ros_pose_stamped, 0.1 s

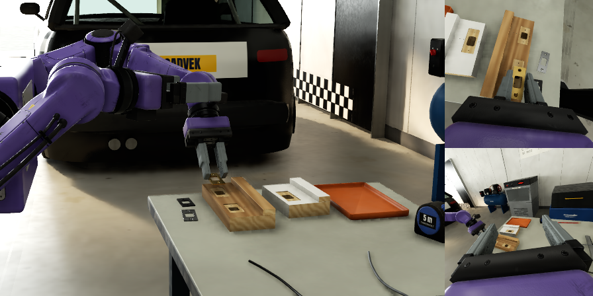R 411 -308 1148, 85 52 -7, 52 -85 1, 94. L 504 44 917, 8 -65 -75, -99 -13 0, 27. Camera 267 -1461 1316, 16 96 -22, 99 -16 1
right_pose: {position: {x: 0.4112, y: -0.3082, z: 1.1476}, orientation: {x: -0.703, y: -0.201, z: -0.657, w: 0.184}}
right_gripper: {position: 0.0940}
left_pose: {position: {x: 0.5042, y: 0.0443, z: 0.9171}, orientation: {x: 0.703, y: -0.618, z: 0.263, w: 0.233}}
left_gripper: {position: 0.0268}

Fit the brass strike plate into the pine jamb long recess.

right_pose: {position: {x: 0.4110, y: -0.3081, z: 1.1477}, orientation: {x: -0.703, y: -0.201, z: -0.657, w: 0.184}}
left_pose: {position: {x: 0.5063, y: 0.0479, z: 0.9109}, orientation: {x: 0.696, y: -0.628, z: 0.259, w: 0.233}}
left_gripper: {position: 0.0000}
